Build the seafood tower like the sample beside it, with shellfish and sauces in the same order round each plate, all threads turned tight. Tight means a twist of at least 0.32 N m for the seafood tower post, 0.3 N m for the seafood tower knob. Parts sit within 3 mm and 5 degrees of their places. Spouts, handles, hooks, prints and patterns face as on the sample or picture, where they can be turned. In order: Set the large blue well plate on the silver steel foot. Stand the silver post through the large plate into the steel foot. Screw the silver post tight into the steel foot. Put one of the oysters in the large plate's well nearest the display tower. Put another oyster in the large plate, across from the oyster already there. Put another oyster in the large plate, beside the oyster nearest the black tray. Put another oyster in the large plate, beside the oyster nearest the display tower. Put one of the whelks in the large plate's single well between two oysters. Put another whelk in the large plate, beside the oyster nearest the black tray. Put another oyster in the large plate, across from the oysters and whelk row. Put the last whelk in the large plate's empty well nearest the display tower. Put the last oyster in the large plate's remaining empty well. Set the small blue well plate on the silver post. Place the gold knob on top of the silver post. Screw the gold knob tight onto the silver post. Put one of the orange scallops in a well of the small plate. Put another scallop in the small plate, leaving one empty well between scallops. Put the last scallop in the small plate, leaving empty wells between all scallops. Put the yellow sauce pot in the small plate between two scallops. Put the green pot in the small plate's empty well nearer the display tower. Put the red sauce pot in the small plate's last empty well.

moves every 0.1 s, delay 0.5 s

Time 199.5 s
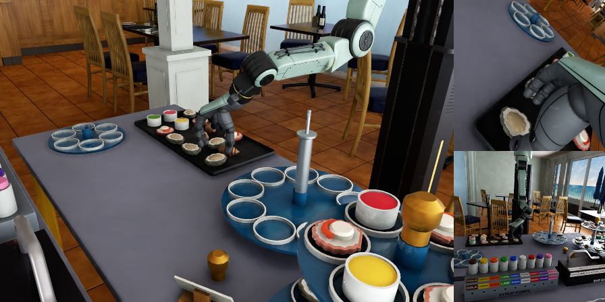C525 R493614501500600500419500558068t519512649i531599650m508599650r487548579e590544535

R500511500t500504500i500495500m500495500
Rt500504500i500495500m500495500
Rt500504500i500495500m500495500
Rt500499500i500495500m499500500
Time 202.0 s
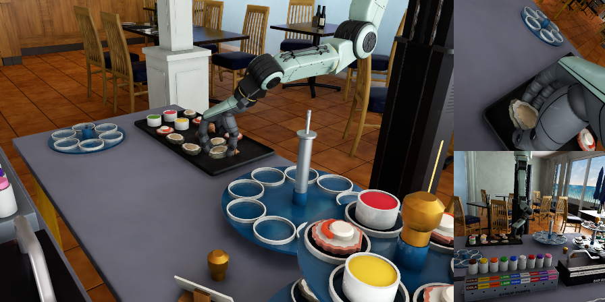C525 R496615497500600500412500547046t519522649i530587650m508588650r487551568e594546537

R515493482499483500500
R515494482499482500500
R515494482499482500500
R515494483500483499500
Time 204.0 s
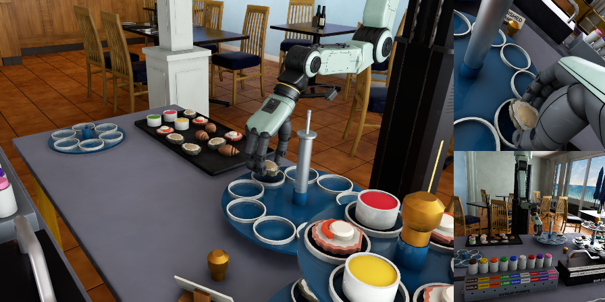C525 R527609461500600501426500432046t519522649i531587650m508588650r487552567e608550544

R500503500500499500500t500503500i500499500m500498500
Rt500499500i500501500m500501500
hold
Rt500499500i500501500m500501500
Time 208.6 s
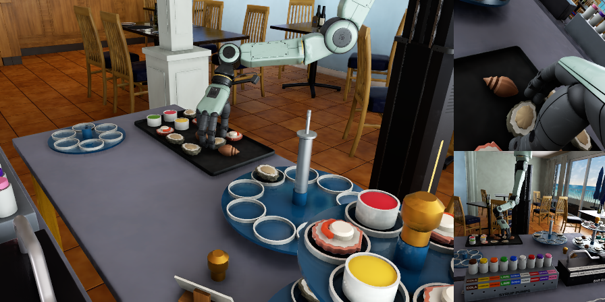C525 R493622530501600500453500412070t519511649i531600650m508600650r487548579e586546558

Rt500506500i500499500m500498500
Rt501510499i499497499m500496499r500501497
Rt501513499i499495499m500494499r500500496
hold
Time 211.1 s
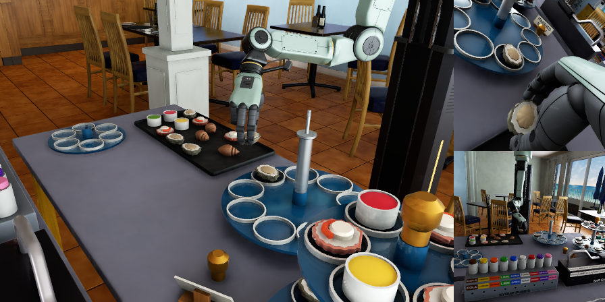C525 R519605498499600501473501404063t520513649i531593650m508597650r487552568e605551553

R529505465499493499500
R522510473499494499500
R514514482499496500500
R506515492
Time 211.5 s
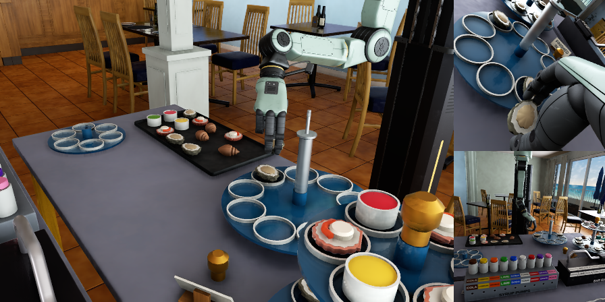C525 R534603481499600501485501401063t520513649i531593650m508597650r487552568e610551551

R501513498
R499507500
hold
Rt499512499
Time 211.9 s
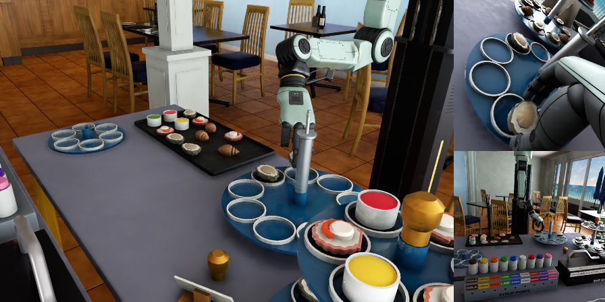C525 R547606466500600501496501400063t520513649i531593650m508597650r487552568e610551549

hold
Rt499509499i500496499m500495499
R500501500t500503500i500499500m500498500
R500502500t501500500i500501500m500501500
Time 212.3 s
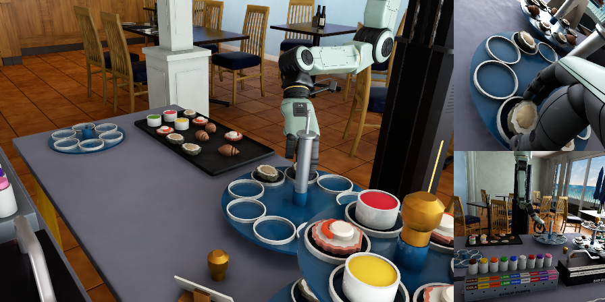C525 R548611464500600500498500400063t520513649i531593650m508597650r487552568e610551548

Rt501500500
Rt501499500i500501500m500501500
Ri500501500m500501500
R500498500t500497500i500503500m500503500
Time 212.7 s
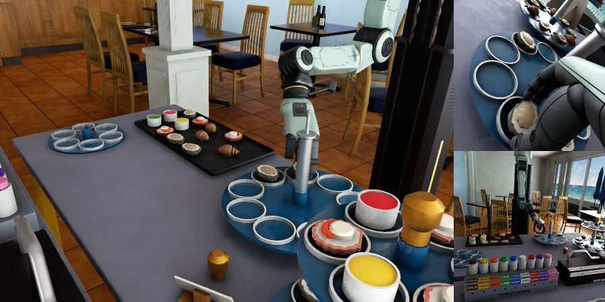C525 R548611464500600500497500400063t519513649i531593650m508597650r487552568e610551548

R500493500t500494500i500508500m500506500r500498503
R500487501t500496500i500509500m500505500r500497507
R497485503500502500500t500499500r500497508
R493485505500506500500r500498507
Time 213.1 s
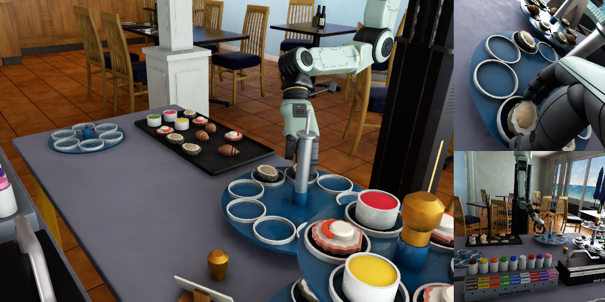C525 R548612464500600500497500400066t519511649i531595650m508599650r487552568e610551548

R488488509500511499500r500499505
R484492512500514500500t500501500
R481495514500516500500r500500502
R480498515501518500500
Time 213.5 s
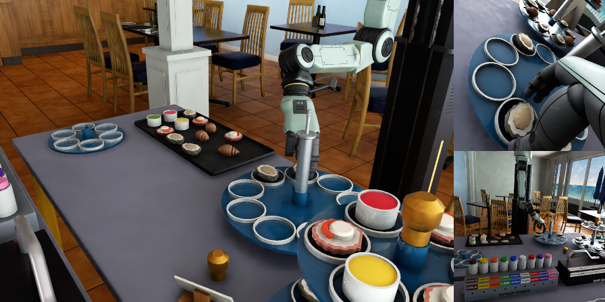C525 R548608464500600500498500400077t519507649i531602650m508604650r487550571e610551549

R480499515501518500500
R480500515500518500500
R479500514500518501500
R480499515501518501500
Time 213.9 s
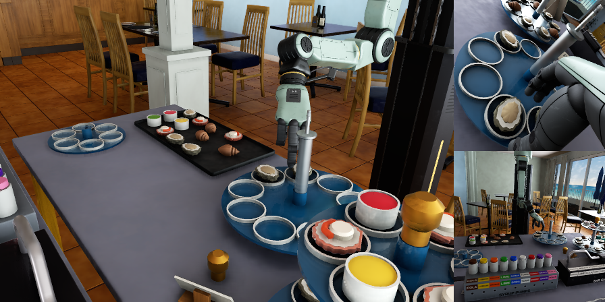C525 R543603467500600499482499402078t519508649i531604650m508604650r487548578e612551550

R480499515501518501500
R480500515500518501500
R480500515500518500500
R480501515500517500500
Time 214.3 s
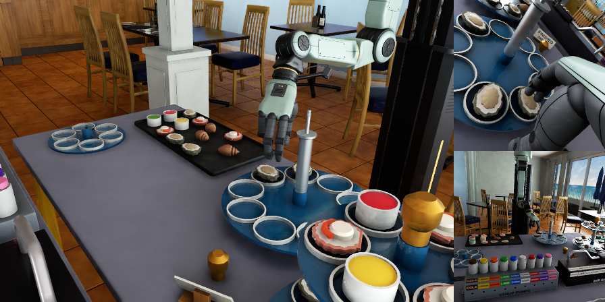C525 R534602474501600500456500410077t519508649i531604650m508604650r487548579e613552552

R479501515501517501500
R480501515501518501500
R480501514500518500500
R480502514500518500500
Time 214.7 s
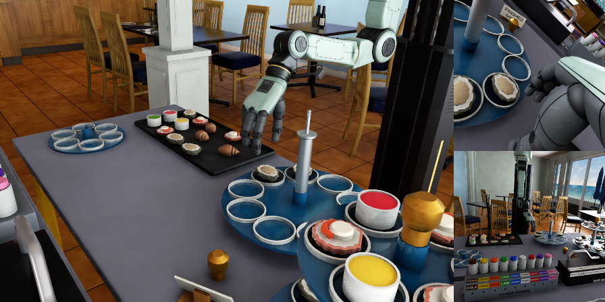C525 R526602480500600500435500424077t519508649i531604650m508604650r487548579e614552553

R479502515501518501500
R480502515501518501500
R480502515501518500500
R480503515500518500500
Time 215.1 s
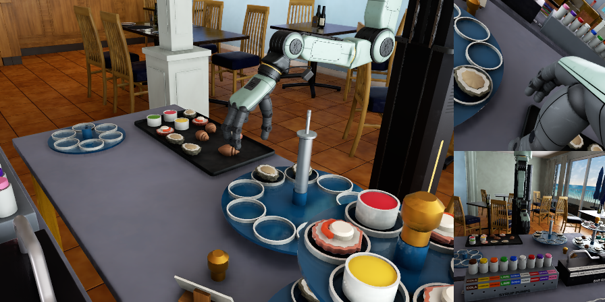C525 R515603488500600500415500448077t519508649i531604650m508604650r487548579e612551552

R480503515500517500500
R479503515501517501500
R479504515501518501500
R480504515500518500500
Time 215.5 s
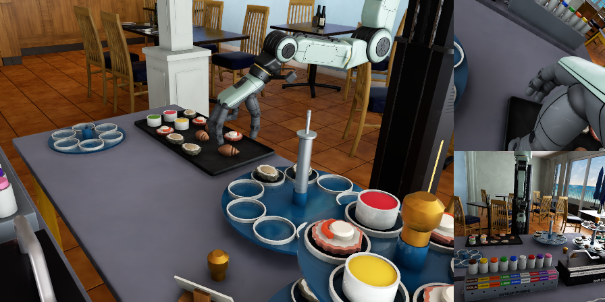C525 R506603494500600500404500473077t519508649i531604650m508604650r487548579e609551550

R480504515500518500500
R480504515501518500500
R480504514501518500500
R479504514501518501500
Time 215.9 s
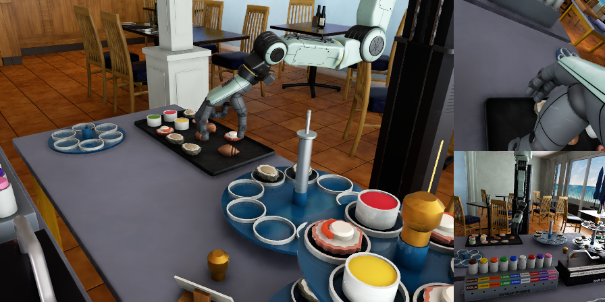C525 R497605501500600500400500501077t519508649i531604650m508604650r487548579e603550547

R480505515501517500500
R480506515500517500500
R482507514500516500500
R485508511501514500500
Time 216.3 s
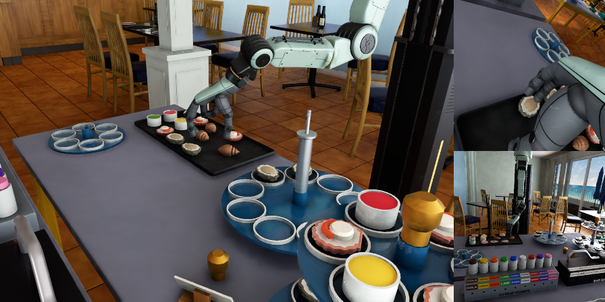C525 R489607507500600499403501525077t519508649i531604650m508604650r487548579e594547544

R489509507501510501500
R494509504500505501500
R498506502500502500500
R500501501
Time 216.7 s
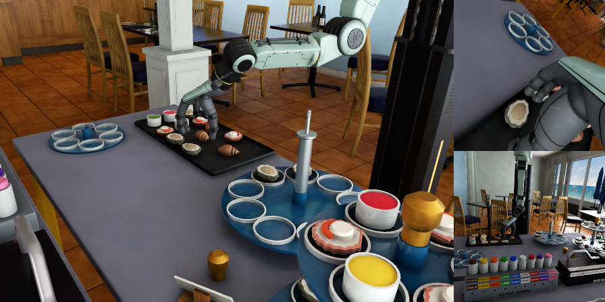C525 R479609515500600499416501554077t519508649i531604650m508604650r487548579e584543539

hold
hold
R500505500500501500500
R501511500
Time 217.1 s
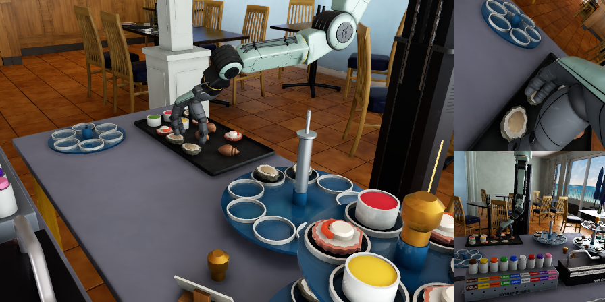C525 R474613518500600500425500566077t519508649i531604650m508604650r487548579e576539537

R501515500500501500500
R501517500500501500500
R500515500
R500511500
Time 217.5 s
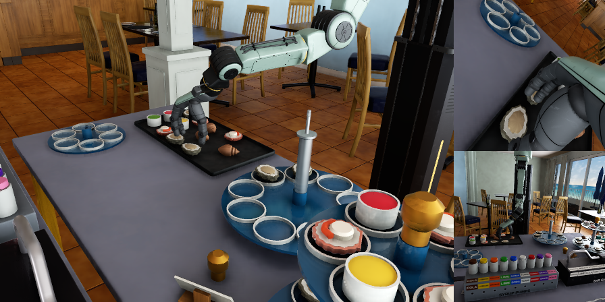C525 R474614519500600500426500567077t519508649i531604650m508604650r487548579e576539537

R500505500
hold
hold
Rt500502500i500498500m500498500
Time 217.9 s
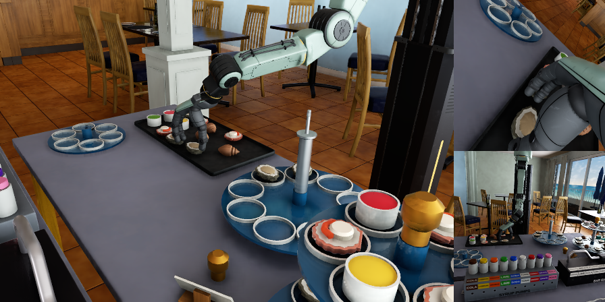C525 R474620519500600500427500568077t519508649i531604650m508604650r487548579e574537536

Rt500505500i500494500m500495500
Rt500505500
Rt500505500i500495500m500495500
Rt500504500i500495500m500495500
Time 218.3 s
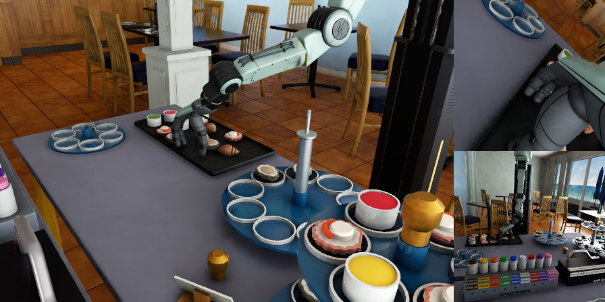C525 R474623518500600500427500568077t519508649i531604650m508604650r487548579e573537535

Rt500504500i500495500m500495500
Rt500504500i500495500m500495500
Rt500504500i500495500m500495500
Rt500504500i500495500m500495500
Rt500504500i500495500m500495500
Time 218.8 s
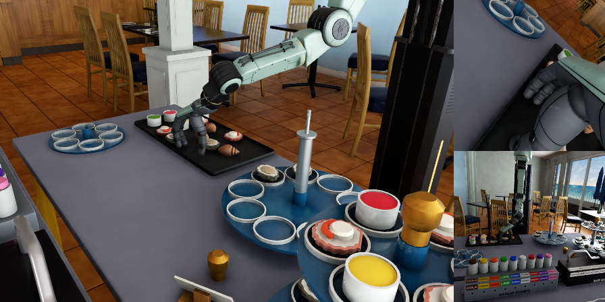C525 R474623519500600500427500568067t520513649i531599650m508599650r487548579e573537535

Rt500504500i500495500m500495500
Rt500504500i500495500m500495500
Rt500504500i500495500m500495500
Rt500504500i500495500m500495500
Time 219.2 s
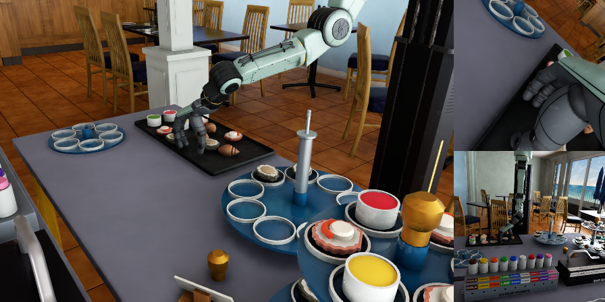C525 R474623519500600500427500568056t520517649i531592650m508593650r487548579e573537535

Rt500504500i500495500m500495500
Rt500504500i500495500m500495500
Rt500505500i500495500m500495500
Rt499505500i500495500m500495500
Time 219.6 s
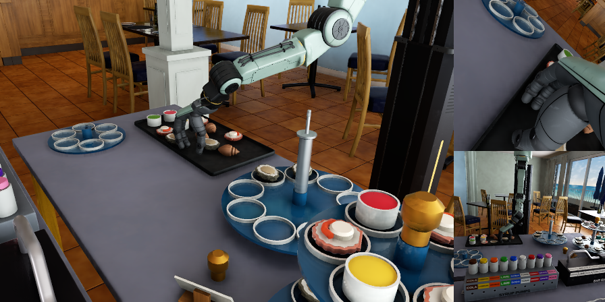C525 R474623519500600500427500568045t520522649i531586650m508586650r487548579e573537535

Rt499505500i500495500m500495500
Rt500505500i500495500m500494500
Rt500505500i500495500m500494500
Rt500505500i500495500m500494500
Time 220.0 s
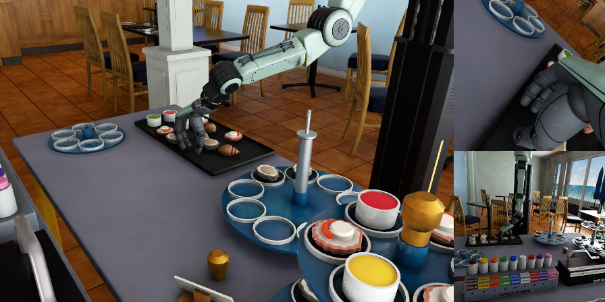C525 R474623519500600500427500568034t520527649i531580650m508580650r487548579e573537535

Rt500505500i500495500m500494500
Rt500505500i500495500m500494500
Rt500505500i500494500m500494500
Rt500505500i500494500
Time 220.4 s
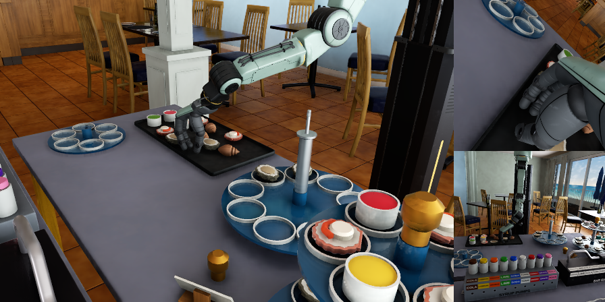C525 R474623519500600500427500568022t519532649i531574650m508574650r487548579e573537535

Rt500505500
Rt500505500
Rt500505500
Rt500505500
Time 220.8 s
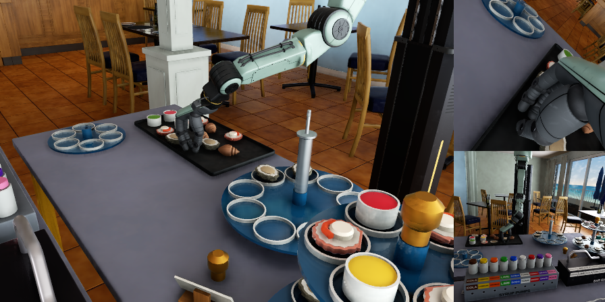C525 R474623519500600500427500568009t520538649i531568650m508566650r487548579e573537535

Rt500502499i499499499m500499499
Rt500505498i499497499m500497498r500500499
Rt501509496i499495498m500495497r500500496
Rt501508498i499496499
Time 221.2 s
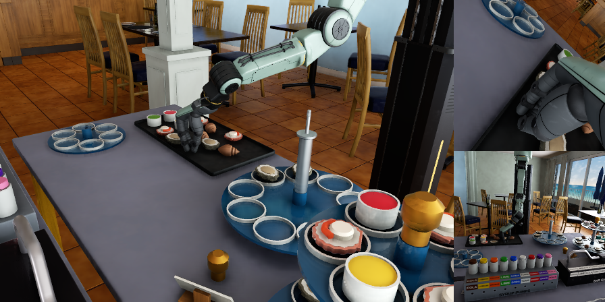C525 R474623519500600500427500568000t520544649i531562650m508562650r487548579e573537535

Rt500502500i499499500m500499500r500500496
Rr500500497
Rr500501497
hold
